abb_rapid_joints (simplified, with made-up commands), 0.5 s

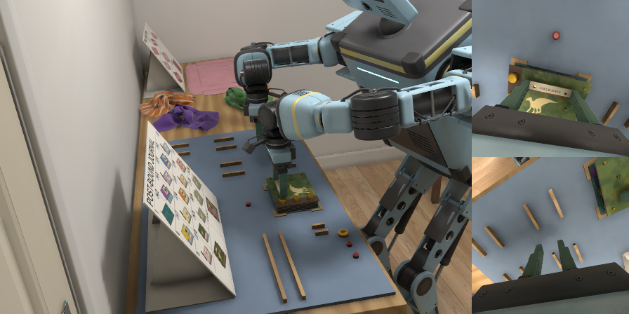R joints 105 53 -74 123 86 -99 100, 427 -226 104, 0 0 -100, 52 85 0, 29. L joints 124 9 -104 90 -85 77 62, 484 -12 55, 0 0 -100, -31 -95 0, 79. Torso joints 380. Base. Camera 1072 1084 763, -35 -83 -44, -90 43 -9
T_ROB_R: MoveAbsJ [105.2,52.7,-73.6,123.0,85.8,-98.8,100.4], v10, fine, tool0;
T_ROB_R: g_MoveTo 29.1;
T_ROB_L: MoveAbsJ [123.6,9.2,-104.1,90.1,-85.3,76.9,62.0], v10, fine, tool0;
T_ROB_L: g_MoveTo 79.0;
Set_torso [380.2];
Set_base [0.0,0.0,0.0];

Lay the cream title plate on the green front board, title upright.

T_ROB_L: MoveAbsJ [123.2,9.1,-104.4,89.9,-85.8,76.6,62.0], v20, fine, tool0;
T_ROB_L: g_MoveTo 70.5;
Set_base [-0.1,0.1,0.0];
